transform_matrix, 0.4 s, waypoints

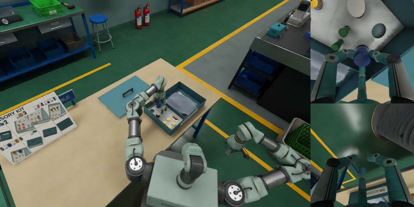R 330 -282 149, 0 0 -100, 1 100 0, 27, tips 0 -21 146, 19 11 147, -19 11 147. L 652 224 70, 4 -1 -100, -55 84 -3, 39, tips 0 27 147, 24 -13 146, -25 -15 146. Base. Camera -182 113 1062, 63 11 -77, 23 -97 5
right matrix: -1.000 0.010 0.005 0.330 0.010 1.000 0.000 -0.282 -0.005 0.000 -1.000 0.149; gripper: 0.027; thumb: 0.000 -0.021 0.146; index: 0.019 0.011 0.147; middle: -0.019 0.011 0.147
left matrix: -0.836 -0.548 0.044 0.652 -0.548 0.836 -0.005 0.224 -0.034 -0.028 -0.999 0.070; gripper: 0.039; thumb: 0.000 0.027 0.147; index: 0.024 -0.013 0.146; middle: -0.025 -0.015 0.146
base: 0.000 0.000 0.000

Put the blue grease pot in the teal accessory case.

right thumb: 0.000 -0.021 0.147
left matrix: -0.835 -0.548 0.044 0.653 -0.549 0.836 -0.007 0.224 -0.033 -0.030 -0.999 0.062; gripper: 0.024; thumb: 0.000 0.022 0.146; index: 0.019 -0.011 0.144; middle: -0.019 -0.012 0.145
